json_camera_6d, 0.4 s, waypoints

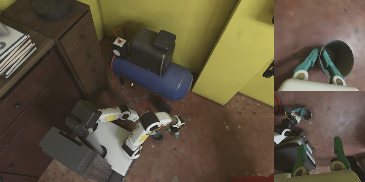R 256 317 1365, -9 60 80, 88 42 -22, 72. L 185 378 1701, 63 37 69, 11 83 -54, 2. Camera 1722, 0 -48 -88
{"right": {"position": [0.256, 0.317, 1.365], "rotation": [0.471, -0.680, 0.562, 0.878, 0.424, -0.223], "gripper": 0.072}, "left": {"position": [0.185, 0.378, 1.701], "rotation": [0.772, -0.417, -0.479, 0.113, 0.832, -0.543], "gripper": 0.002}}

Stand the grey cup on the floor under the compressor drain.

{"right": {"position": [0.257, 0.317, 1.364], "rotation": [0.471, -0.680, 0.562, 0.878, 0.424, -0.223], "gripper": 0.072}, "left": {"position": [0.179, 0.373, 1.692], "rotation": [0.771, -0.418, -0.481, 0.117, 0.835, -0.538], "gripper": 0.000}}
